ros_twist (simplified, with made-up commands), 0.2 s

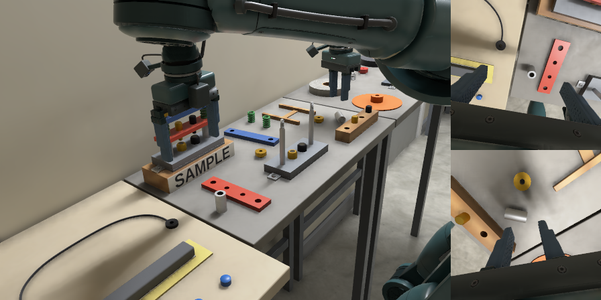R 420 -280 73, -4 4 -100, 91 -41 -5, 38. L 431 289 153, 0 0 -100, 0 -100 0, 110. Base. Camera -59 717 456, 61 -65 -45, -75 -66 -7

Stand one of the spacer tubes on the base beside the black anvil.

right_twist: {linear: {x: -0.009, y: 0.010, z: 0.006}, angular: {x: 0.49, y: 0.27, z: 1.09}}
right_gripper: {position: 0.038}
left_twist: {linear: {x: 0.000, y: 0.000, z: 0.000}, angular: {x: 0.00, y: 0.00, z: 0.00}}
left_gripper: {position: 0.110}
cmd_vel: {linear: {x: 0.000, y: 0.000}, angular: {z: 0.00}}
